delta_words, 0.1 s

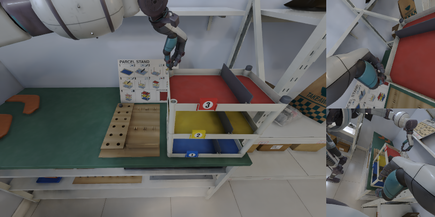R 523 193 196, 0 100 0, -95 0 33, 33, tips 21 31 153, 29 85 155, 6 85 154. L 35 215 539, -12 99 12, -71 0 -71, 11, tips 22 -43 152, 34 -74 154, 7 -75 154. Base. Head -1 42. Camera 595, 0 67 74, 100 0 0

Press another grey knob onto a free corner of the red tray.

R right 0i500500499 L down 6 near 1 close 11t502471488i497516493m500517491 B500500500 E501500
